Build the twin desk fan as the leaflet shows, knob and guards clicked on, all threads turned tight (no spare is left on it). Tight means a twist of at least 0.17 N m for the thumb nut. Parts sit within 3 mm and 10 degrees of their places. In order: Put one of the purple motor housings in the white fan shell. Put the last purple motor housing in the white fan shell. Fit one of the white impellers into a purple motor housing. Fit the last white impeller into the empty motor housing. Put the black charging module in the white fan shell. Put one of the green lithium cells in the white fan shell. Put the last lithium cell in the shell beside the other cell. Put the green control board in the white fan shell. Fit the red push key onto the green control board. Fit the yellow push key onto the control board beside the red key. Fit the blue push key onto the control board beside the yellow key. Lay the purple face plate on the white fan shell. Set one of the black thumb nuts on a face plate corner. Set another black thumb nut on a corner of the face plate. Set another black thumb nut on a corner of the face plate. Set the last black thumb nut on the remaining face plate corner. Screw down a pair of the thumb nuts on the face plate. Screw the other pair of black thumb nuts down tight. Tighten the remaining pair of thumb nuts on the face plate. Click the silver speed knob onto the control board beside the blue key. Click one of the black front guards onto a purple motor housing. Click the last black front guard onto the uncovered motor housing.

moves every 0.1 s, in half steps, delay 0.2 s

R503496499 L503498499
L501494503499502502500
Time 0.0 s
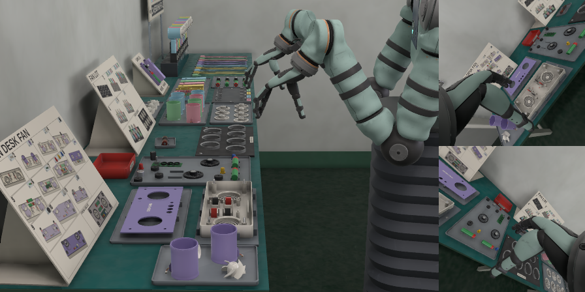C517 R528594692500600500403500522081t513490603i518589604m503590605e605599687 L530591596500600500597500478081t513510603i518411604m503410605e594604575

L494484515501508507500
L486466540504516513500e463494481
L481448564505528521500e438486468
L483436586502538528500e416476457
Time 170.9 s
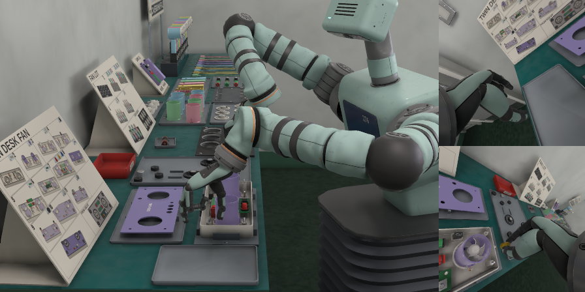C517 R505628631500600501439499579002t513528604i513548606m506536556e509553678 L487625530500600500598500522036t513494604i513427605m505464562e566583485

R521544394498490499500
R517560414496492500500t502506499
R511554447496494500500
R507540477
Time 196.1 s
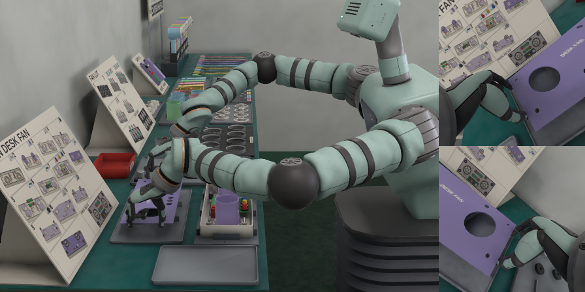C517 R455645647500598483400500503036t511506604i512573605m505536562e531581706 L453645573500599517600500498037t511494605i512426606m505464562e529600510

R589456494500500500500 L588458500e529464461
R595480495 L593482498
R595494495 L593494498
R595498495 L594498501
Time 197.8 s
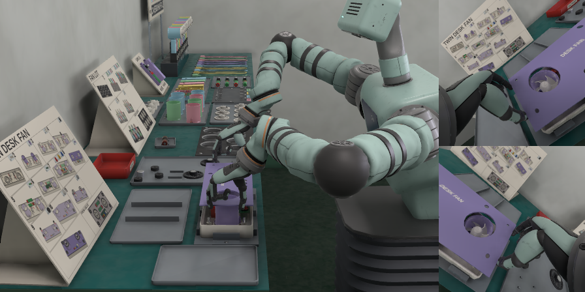C517 R501636645500598483400500504036t511506604i512573605m505536562e546570721 L498636571500599517600500496037t511494605i512427606m505464561e546588491

R501514498 L504516502
R503518499 L504518502
R503520499 L503520504
R503520499 L503520504500500500500
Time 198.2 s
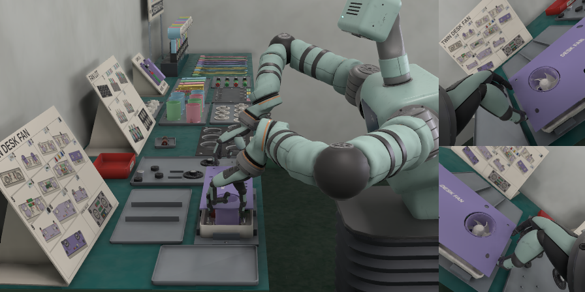C517 R501639645500598482400501504036t511506604i512573605m505536562e544573720 L498639570501599517600500496037t511494605i512427606m505464561e546590491

R501516498 L504516502
R502508496 L502510501
R504502497
hold
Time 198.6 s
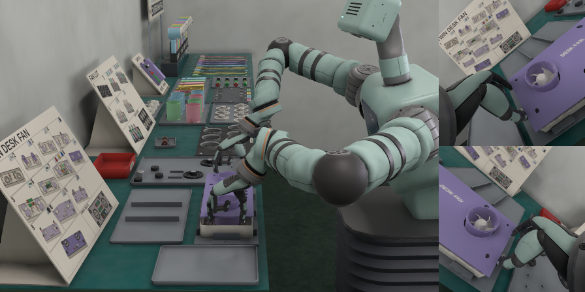C517 R501644645500598482400501504036t511506604i512573605m505536562e543575720 L498643570501599516600500496037t511494605i512427606m505464561e546592491

hold
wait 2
R500498500
R498500499499500502500 L501496503
R500504500 L501500503
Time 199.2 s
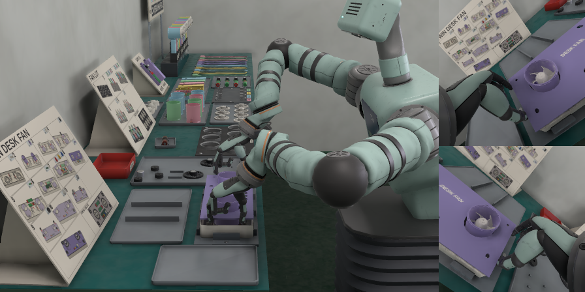C517 R501644645500598482400501504036t511506604i512573605m505536562e543575720 L498644570501599516600500496037t511494605i512427606m505464561e546592491

R501506498 L503506504
R501508498 L503510504
R503508499 L504510502
R503508499 L504508502
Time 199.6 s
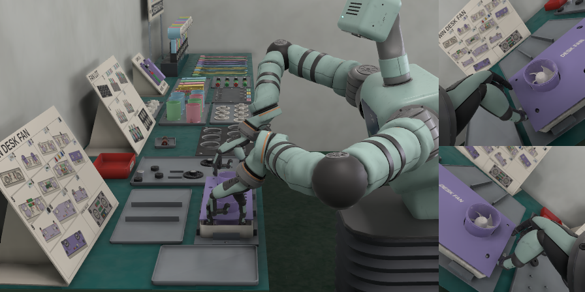C517 R501646645500598482400500504036t511506604i512573605m505536562e543577720 L498645570501599516600500496037t511494605i512427606m505464561e546594492

R502504496 L503504504
R502500496
L502500501
L502498501500500500500
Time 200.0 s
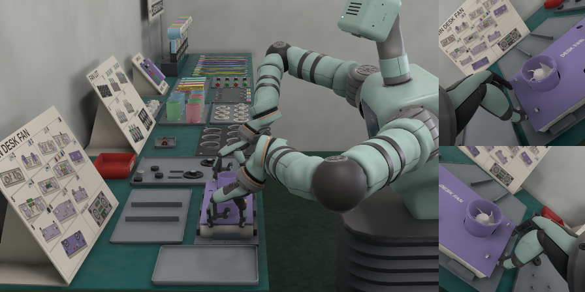C517 R501648645500598482400500504036t511506604i512573605m505536562e542578720 L498647570501599516600500496037t511494605i512427606m505464561e545595492

hold
hold
R501498503 L503498499t501500500
R503498508t502499501i501501501 L503498495t501501500i500499500
R502496510t501496501i500504501m500500501 L503498490t501504500i500496500m500500501
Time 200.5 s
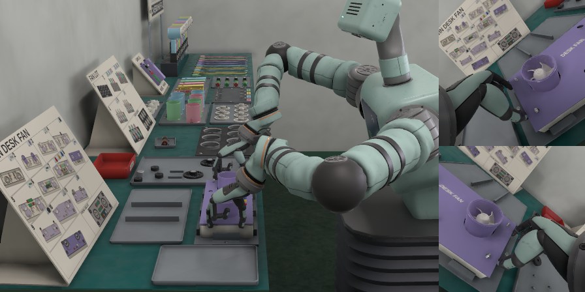C517 R501648645499598482400500504036t511506604i512573605m505536562e542578720 L498647570501599516600500497037t511494605i512427606m505464561e545595492

R502496510t501495500i500506500 L503496490t501505500i500495500
Rt500496500 Lm500500501
Lm500500501
hold
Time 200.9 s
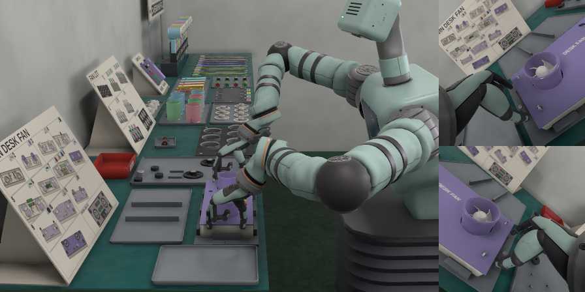C517 R501648647499598482400500504042t513502605i513577605m505536562e544578721 L498647568501599516600500496043t513498605i513422606m505464562e547594490

Lt500501500
R502494501 L503496499
R503478499 L503484499
R502464501 L501466498
R502466505500502500500 L499444493497500501500
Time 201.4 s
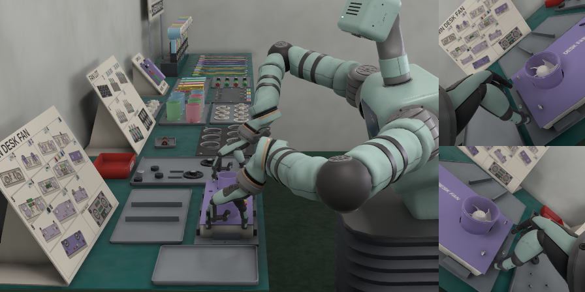C517 R501648647500598482400500504045t512500605i513579605m505536562e544578722 L498647568501599516600500496045t513500605i513422606m505464562e547594490

R499478515503506499500t500501499i500496500 L495426479
R489498539510516498500t500507499i500490500 L488422453494500499500
R480514562515526497500t500511500i500487500 L481428427491500500500
R476522578518534496500t500512500i500487500 L475450409488500501500
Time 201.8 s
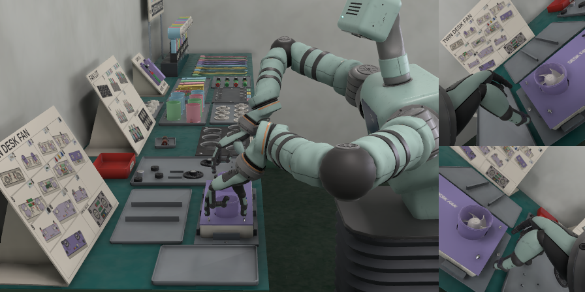C517 R501642649499598482400500506044t513501605i513578605m505536562e546574723 L497636566500599515600500496045t513500605i513422606m505464562e549587489

R474522581520538497500t500511500i500495500 L471472398487498500500
R481518564517530497500t500503500 L471488400487498500500
R488514541512518499500t500501500i500496500m500500499 L474494410488500501500t500498500i500501500
R494506520506508501500t500499500i500498500m499500500 L482496435490500502500t500493500i500507500
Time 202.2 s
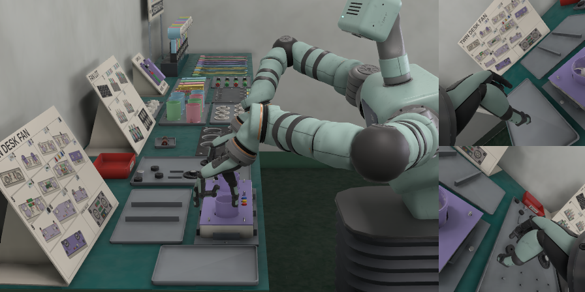C517 R496647665500600494404501529024t512513604i513564605m505536562e547574723 L492626547501600507600500497045t513500605i513422606m505464562e561578483

Ri500499500m499500500 L491496460t500489500i500510500
Rt500506499i500496499m500500499 L498498481t500489500i500510500
Rt500502500i499500500m501500500 L500498496497500501500t500491500i500510500
Rt500502500i500498500 Lt500492500i500504500
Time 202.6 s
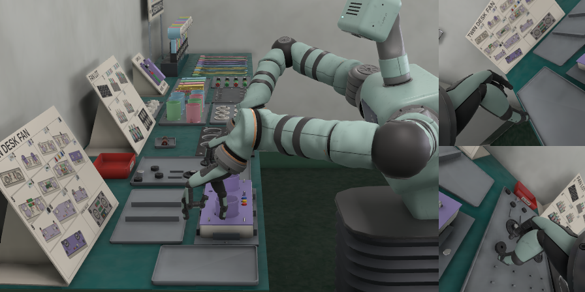C517 R494649670500600500407500537022t512514604i513562605m505536562e547574723 L487625531500600501600500497033t513492605i513430606m505464562e567576481

R502498501i500501501m500500501 Lt500498500i500506500
Ri500501500 Lt500498500
Li500503499
hold
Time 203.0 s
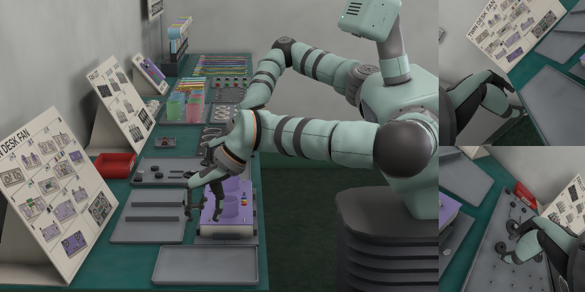C517 R494649670500600500407500537019t512517604i513561605m505536562e547574723 L487625531500600500600500497022t513485605i513437606m505464562e567576481

R502498501500502500500 Lt500498500
R502500501 Lt500498500
R502510501
R504520502
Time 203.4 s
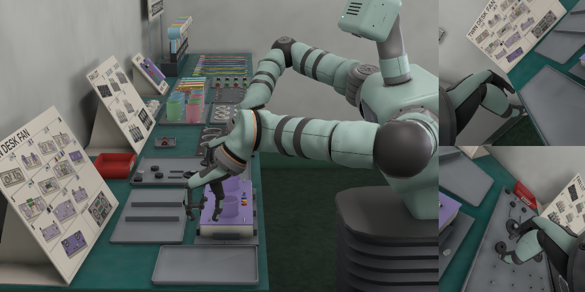C517 R494649670500600500407500538020t512517604i513562605m505536562e547574723 L487625531500600500600500497019t513484605i513439605m505464562e567576481

R504520500
R503516499
R502508501
hold
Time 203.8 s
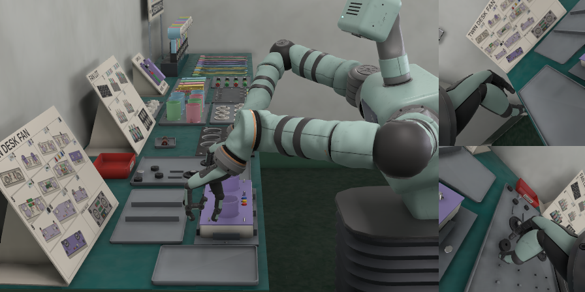C517 R494654670500600500408500538020t512517604i513562605m505536562e545577722 L487625531500600500600500497018t513483605i513439605m505464562e567577481

hold
Rt500502500i500498500
Rt500504500i500496500
Rt500504500i500496500
Rt500504500i500496500
Rt500504500i500496500
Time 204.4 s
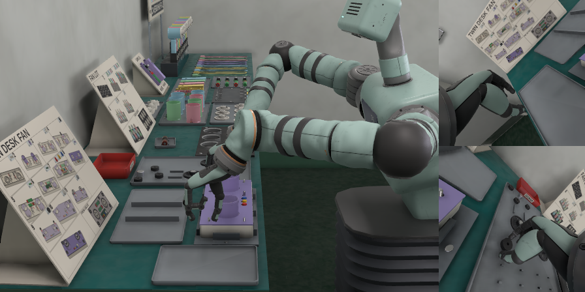C517 R494654670500600500407500538017t513519604i513560605m505536562e545577722 L487625531500600500600500497018t513483605i513439605m505464562e567576481

Ri500496500
Rt500499500i500499500
Rt500503499i500496499m500500499
Rt501505499i501495499m500500497
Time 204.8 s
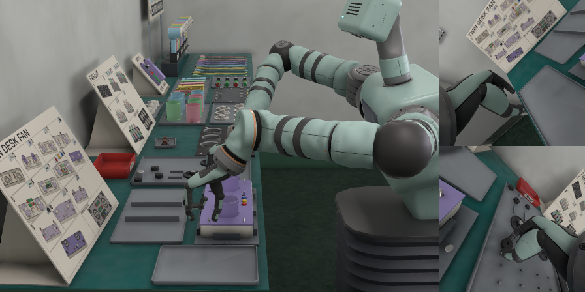C517 R494654670500600500408500538012t513522604i513556605m505536562e545577722 L487625531500600500600500497018t513483605i513439605m505464562e567576481

Rt501506499
Rm500500497
Rt500505499i500495499m500500497
hold
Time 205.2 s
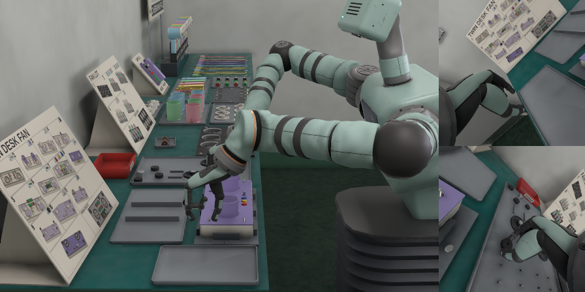C517 R494654670500600500408500538011t513523604i513555605m505536560e545577722 L487625531500600500600500497018t513483605i513439605m505464562e567576481

R502494501m500500498
R502482501e500486496
R501464498
R502440487
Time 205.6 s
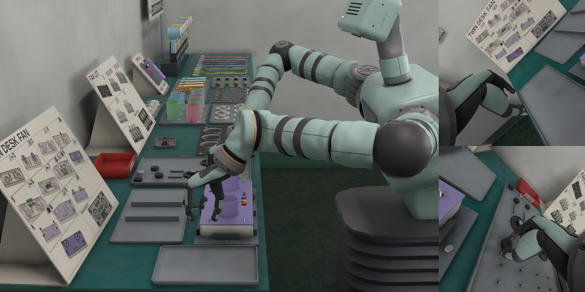C517 R494653670500600500408500538010t513523604i513555605m505536557e545576722 L487625531500600500600500497018t513483605i513439605m505464562e567576481

R501424471
R498418443
R497422413
R496444394
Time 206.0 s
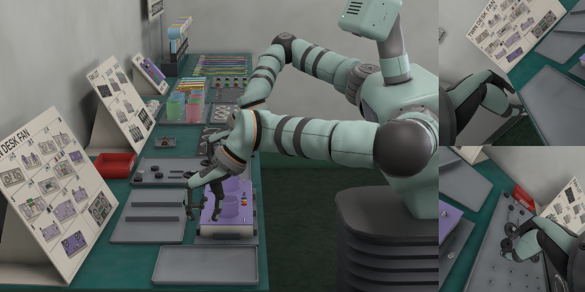C517 R494640666500600500408500538010t512523604i513555605m505536556e545568719 L487625531500600500600500497018t513483605i513439605m505464562e567576481

R496468385
R496484381
R496492381
R498496382
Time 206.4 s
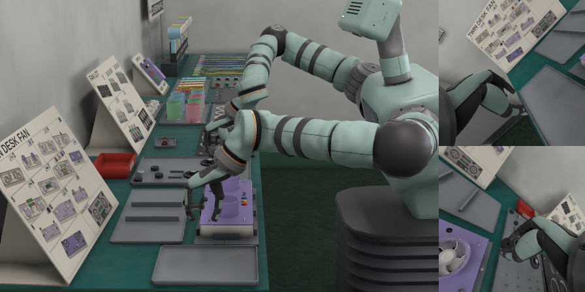C517 R492630642500600500408500538010t512523604i513555605m505536556e532563699 L487625531500600500600500497018t513483605i513439605m505464562e567576481

R497498384
R497498384
R497498384
R497496384
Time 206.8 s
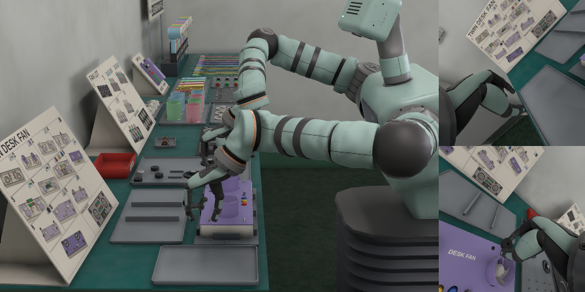C517 R491630616501600501408500538010t512523604i513555605m505536556e525564674 L487625531500600500600500497018t513483605i513439605m505464562e567576481

R497498384e504526387
R495500392e511532395
R496506406e516532407
R497524436e512538432
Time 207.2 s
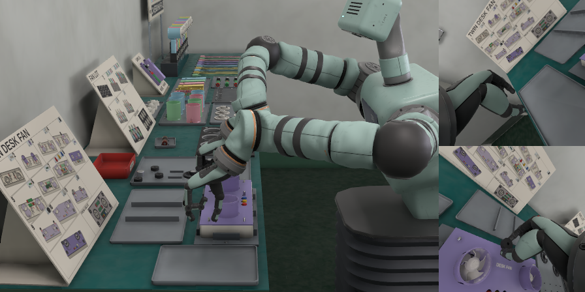C517 R489630589501600501408500538010t512523604i513555605m505536556e526568649 L487626531500600500600500497018t513483605i513439605m505464562e567576481

R498544465
R497542487
R500532500
R501516503
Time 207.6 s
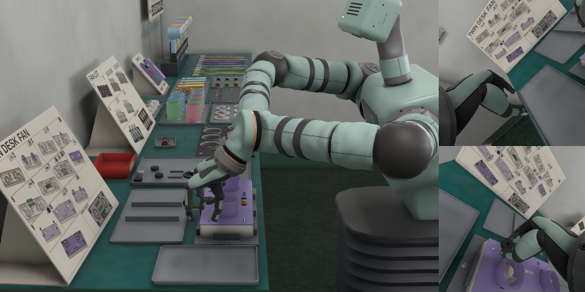C517 R489637576501600501408500538010t512523604i513555605m505536556e528575638 L487625531500600500600500497018t513483605i513439605m505464562e567577481

hold
hold
hold
hold
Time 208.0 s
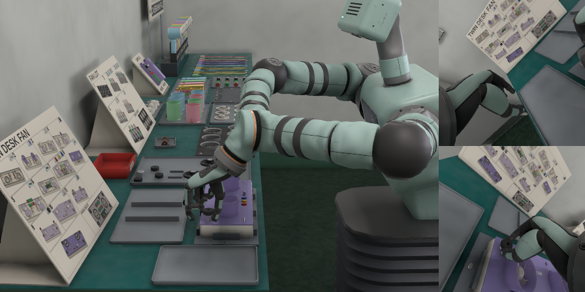C517 R489641576500600500407500538010t512523604i513555605m505536556e528576638 L487625531500600500600500497018t513483605i513439605m505464562e567576481

hold
hold
hold
R503496504
R502496505
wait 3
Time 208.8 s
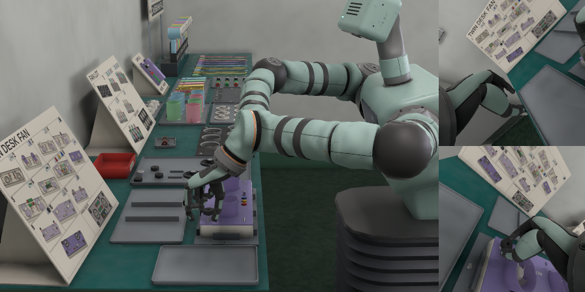C517 R488641577500600500407500538010t512523604i513555605m505536556e527576638 L487625531500600500600500497018t513483605i513439605m505464562e567577481

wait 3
R503498504499500502500
R504500505498500504500
R504506505
R504512502
R502512501
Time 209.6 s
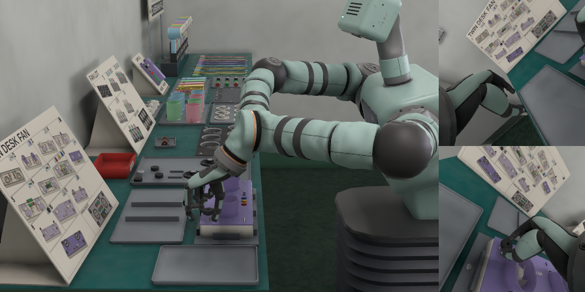C517 R489641577499600499408499538010t512523604i513555605m505536556e527576639 L487625531500600500600500497018t513483605i513439605m505464562e567577481

R502508501
hold
R503498504
hold
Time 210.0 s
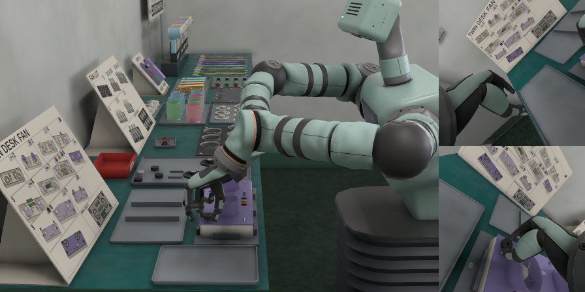C517 R489644577499600499408499538010t512523604i513555605m505536556e527578639 L487625531500600500600500497018t513483605i513439605m505464562e567577481

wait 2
Rt500502500i500498500
Rt501500500i500499500
Rt500499500i500501500
Rt500498500i500502500
Rt500498500i500503500
Rt500497500i500503500
Ri500503500m500500501
Rm500500503
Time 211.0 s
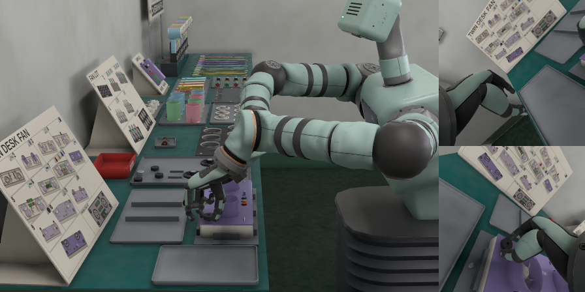C517 R489644577499600499408499538014t513521604i513558606m505536556e527578639 L487625531500600500600500497018t513483605i513439605m505464562e567577481

Rm500500504
Rm500500504
Rm500500502
Rm500500502
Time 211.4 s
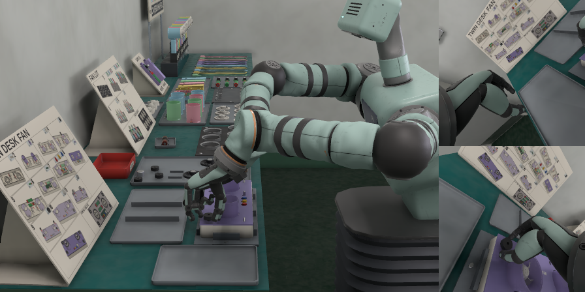C517 R489644577499600499408499538017t513519604i513561606m505536560e527578639 L487625531500600500600500497018t513483605i513439605m505464562e567577481

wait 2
R502478501
R500458504
R497440519500498500500
R490432537500494500500t500498500i500501500
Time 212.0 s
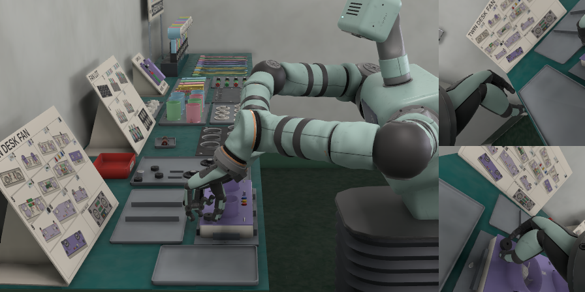C517 R489641577498600499407499538017t513519604i513561606m505536562e527575639 L487625531500600500600500497018t513483605i513439605m505464562e567577481

R476450569500490500500e483474572
R464476596501486498500t500499500e478492601
R457490615501484498500
R456496621501482498500
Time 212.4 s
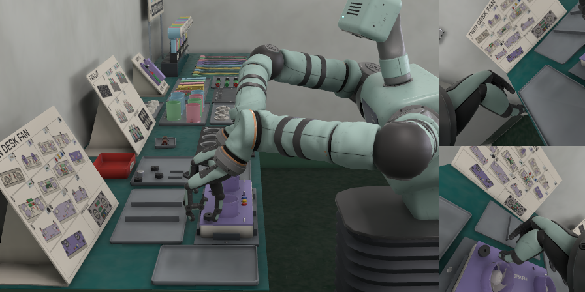C517 R486631585498600499406499534019t513517604i513561606m505536562e525569649 L487625531500600500600500497018t513483605i513439605m505464562e567576481

R456498621500482500500
R456502621500482500500
R456512621503482499500
R456524621503482499500
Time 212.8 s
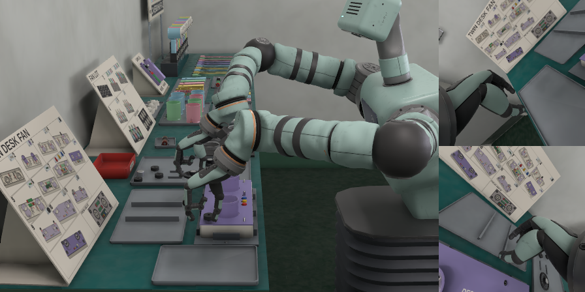C517 R476630611499600499402499521019t513517604i513562606m505536562e524568676 L487625531500600500600500497018t513483605i513439605m505464562e567576481

R456532621500482500500
R456534621500482500500
R453534622500482500500
R454536620500482500500
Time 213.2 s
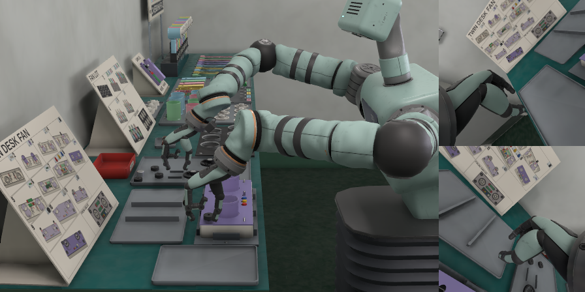C517 R464636640499600500400499505019t513517604i513562606m505536562e530575702 L487625531500600500600500497018t513483605i513439605m505464562e567576481

R458536618500484500500
R461534608500486500500
R472528580500488500500
R483518550502492501500
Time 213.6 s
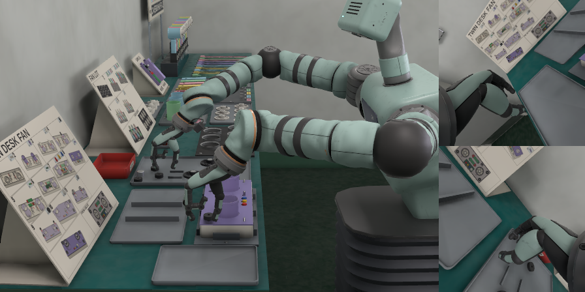C517 R456644663500600500400500493019t513517604i513562606m505536562e535581712 L487625531500600500600500497018t513483605i513439605m505464562e567576481

R493506523
R500500504499500502500
hold
R503496499500500500500
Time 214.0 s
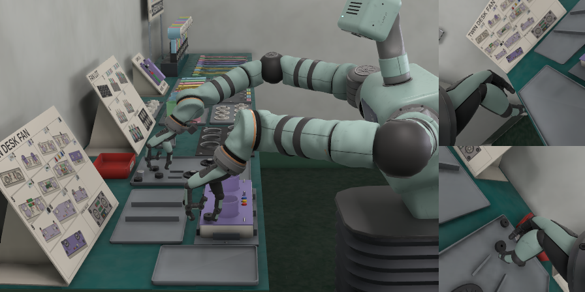C517 R451649676500600500401501487019t513517604i513562606m505536562e537585715 L487625531500600500600500497018t513483605i513439605m505464562e567576481

hold
hold
hold
hold
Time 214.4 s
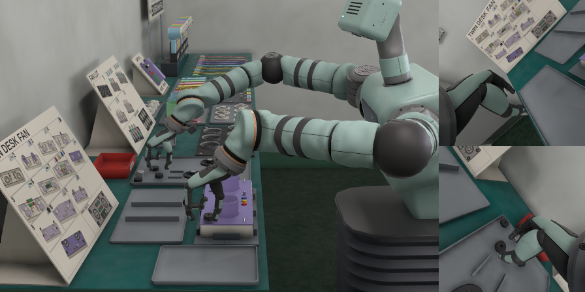C517 R451649676500600500401500487019t513517604i513562606m505536562e537585715 L487625531500600500600500497018t513483605i513439605m505464562e567576481

R504498500
R505498498
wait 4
R503500499
R503510499
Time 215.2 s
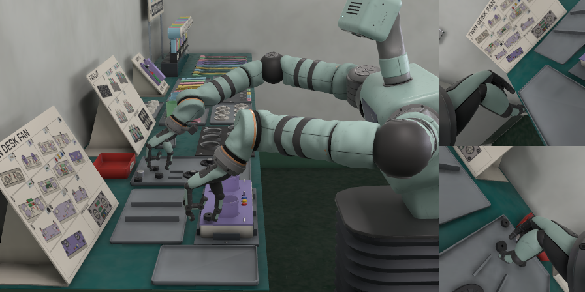C517 R451649676500600500401500487019t513517604i513562606m505536562e537585715 L487625531500600500600500497018t513483605i513439605m505464562e567576481

R503518499
R502518501
R502516501
hold
